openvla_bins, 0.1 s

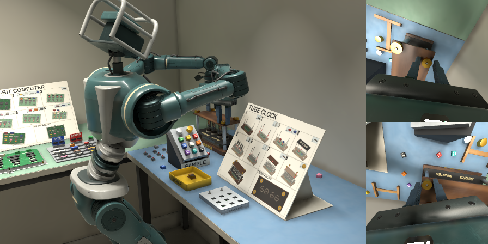R 171 -5 1960, 5 96 28, -76 -14 63, 32. L 136 -66 2168, 5 96 29, 85 -19 49, 32. Base. Camera 1512, -5 -96 -28

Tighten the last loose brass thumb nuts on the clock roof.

128 128 128 126 87 116 73 128 128 128 126 87 116 75 128 128 128
